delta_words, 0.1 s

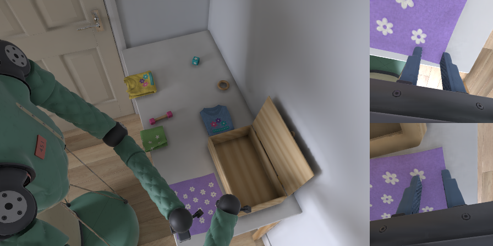R 160 1338 304, 1 100 0, 30 0 -95, 31. L -22 1340 253, 0 100 0, 30 0 -95, 29. Base. Camera 2155, -1 86 51, 100 1 0

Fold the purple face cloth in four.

R right 1 down 12 near 1 tipaway 0 L down 11 tipaway 0 B500500500
